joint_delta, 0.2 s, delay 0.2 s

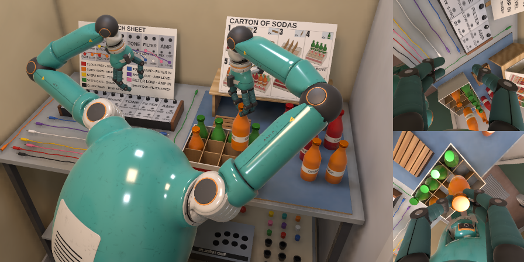R joints 152 57 -84 104 -54 97 5, 397 -59 296, 6 -5 -100, -26 -97 3, 12, tips 0 -14 144, 12 16 146, -12 15 145. L joints 144 124 -69 136 -57 106 46, 293 352 278, 28 -2 -96, 96 -4 28, 49, tips 0 34 145, 12 -32 147, -12 -33 146. Torso joints 392. Base. Camera -357 -602 955, 55 54 -63, 69 -72 -2

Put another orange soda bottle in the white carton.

R533382510455526471576488t500526486i500476489m500480491 L501498502500501501502501t500500500i500500500m500500500
